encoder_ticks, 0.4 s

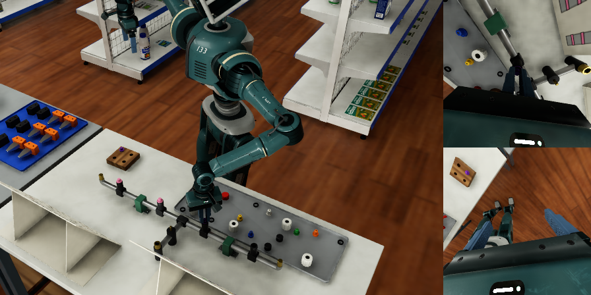R joints -11 113 36 129 -58 93 -131, 300 -296 1226, 0 0 -100, 0 -100 0, 110. L joints 101 95 -122 104 -96 71 -89, 320 512 958, -1 0 -100, 99 -15 -1, 11. Torso joints 507. Base. Camera 721 1441 2127, -34 -68 -65, -90 44 1
1919,3332,2457,3511,1390,3110,557,110,3201,3133,662,3228,954,2852,1035,11,507,0,0,2048

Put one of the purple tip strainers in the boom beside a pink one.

1919,3332,2457,3510,1390,3111,557,110,3197,3131,660,3225,954,2846,1035,8,506,0,0,2048
